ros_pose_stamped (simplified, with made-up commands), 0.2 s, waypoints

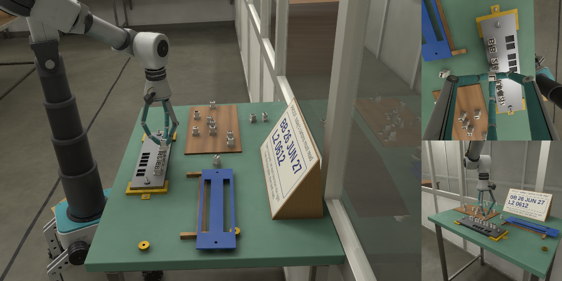R 269 -503 84, -1 -3 -100, -42 91 -2, 12, tips 0 -14 198, 14 8 199, -6 4 196. Base. Camera 8 -1524 680, 33 80 -50, 91 -40 -5
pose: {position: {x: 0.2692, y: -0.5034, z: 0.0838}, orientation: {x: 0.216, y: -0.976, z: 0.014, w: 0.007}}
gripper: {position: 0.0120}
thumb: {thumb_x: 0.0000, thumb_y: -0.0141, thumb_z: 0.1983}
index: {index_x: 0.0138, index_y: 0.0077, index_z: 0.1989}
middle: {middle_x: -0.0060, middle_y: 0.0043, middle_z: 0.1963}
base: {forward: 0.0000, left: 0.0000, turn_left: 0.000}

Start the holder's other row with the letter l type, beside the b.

pose: {position: {x: 0.2042, y: -0.5353, z: 0.0834}, orientation: {x: 0.284, y: -0.959, z: 0.014, w: 0.011}}
gripper: {position: 0.0000}
thumb: {thumb_x: 0.0000, thumb_y: -0.0055, thumb_z: 0.1955}
index: {index_x: 0.0041, index_y: -0.0037, index_z: 0.1939}
middle: {middle_x: -0.0027, middle_y: 0.0030, middle_z: 0.1953}
base: {forward: 0.0002, left: -0.0004, turn_left: 0.000}
